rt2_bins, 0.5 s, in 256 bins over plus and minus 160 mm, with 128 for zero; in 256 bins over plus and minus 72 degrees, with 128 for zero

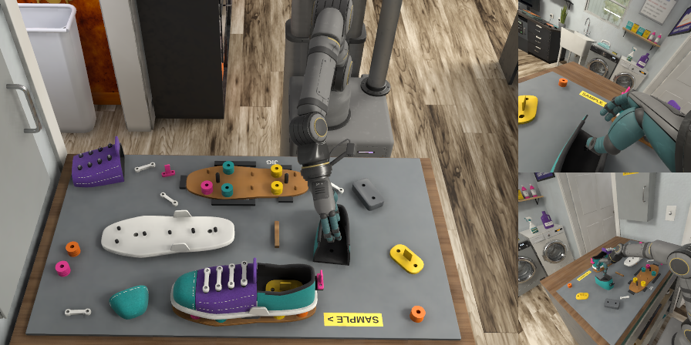R 590 -18 963, 13 34 -93, 99 -10 10, 42, tips 13 12 104, 18 66 105, 3 66 105. Base. Camera 1361 -174 1997, -67 -1 -75, -2 100 1

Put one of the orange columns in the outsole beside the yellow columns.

0 203 207 103 143 123 124 122 128 128 128 128 128 128 128 128 128 128 128 128
